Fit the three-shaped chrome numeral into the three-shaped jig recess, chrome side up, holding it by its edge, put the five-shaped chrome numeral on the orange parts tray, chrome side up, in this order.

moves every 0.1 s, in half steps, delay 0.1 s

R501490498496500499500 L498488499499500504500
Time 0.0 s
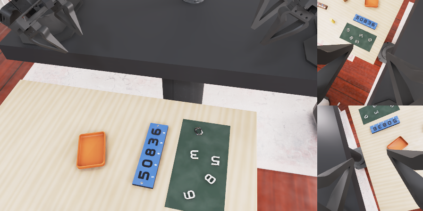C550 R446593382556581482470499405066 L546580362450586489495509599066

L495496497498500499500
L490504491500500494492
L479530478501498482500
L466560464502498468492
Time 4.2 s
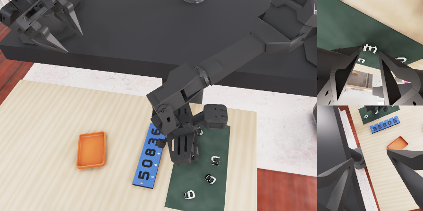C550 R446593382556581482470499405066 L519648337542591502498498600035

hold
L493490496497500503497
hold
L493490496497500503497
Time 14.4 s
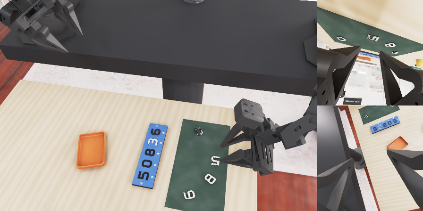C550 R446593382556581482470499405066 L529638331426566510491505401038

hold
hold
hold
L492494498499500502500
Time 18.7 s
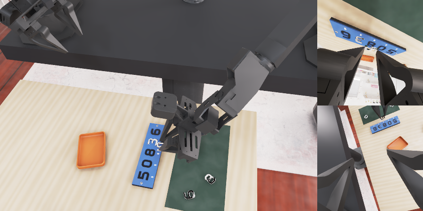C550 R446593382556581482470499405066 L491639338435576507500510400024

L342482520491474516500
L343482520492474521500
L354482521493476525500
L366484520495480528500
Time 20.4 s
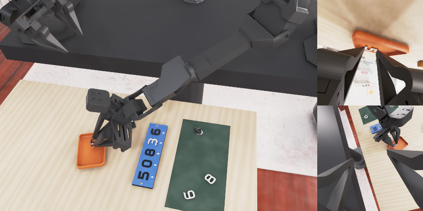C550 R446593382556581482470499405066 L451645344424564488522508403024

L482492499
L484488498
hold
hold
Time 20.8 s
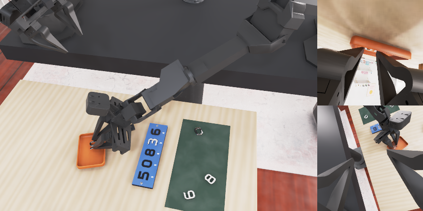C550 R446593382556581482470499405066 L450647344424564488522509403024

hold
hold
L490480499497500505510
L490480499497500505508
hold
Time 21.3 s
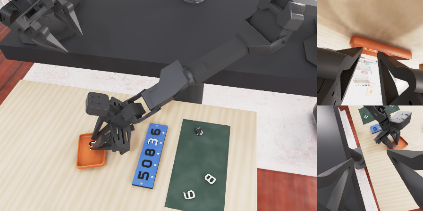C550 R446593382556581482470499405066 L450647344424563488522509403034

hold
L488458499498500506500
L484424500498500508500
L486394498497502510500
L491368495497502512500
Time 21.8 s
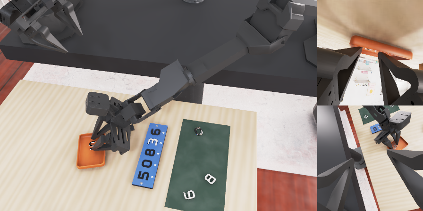C550 R446593382556581482470499405066 L450647344424563488523508403032

L505342497
L522326502
L545328510
L562336515494498515500
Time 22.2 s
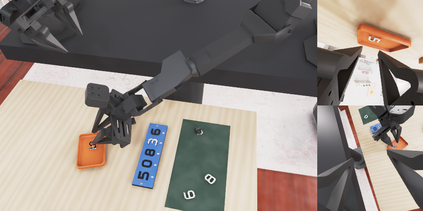C550 R446593382556581482470499405066 L452639345424564489521509403032

L566354516
L560376510494496513500
L542398505497494512500
hold
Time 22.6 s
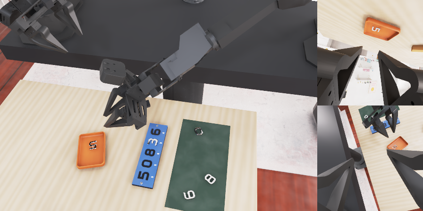C550 R446593382556581482470499405066 L463627349423563489521508402032

hold
L498430493
hold
hold
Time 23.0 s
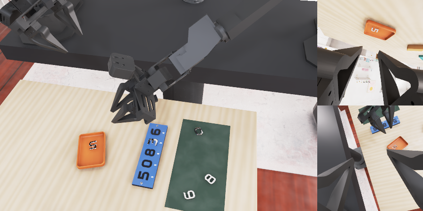C550 R446593382556581482470499405066 L466625350424563488522508403032

hold
hold
hold
hold
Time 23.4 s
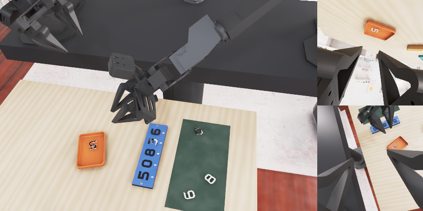C550 R446593382556581482470499405066 L466625350424563488523509403032

hold
hold
hold
hold
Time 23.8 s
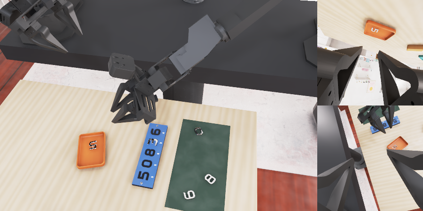C550 R446593382556581482470499405066 L466625350424563488523509403032

done
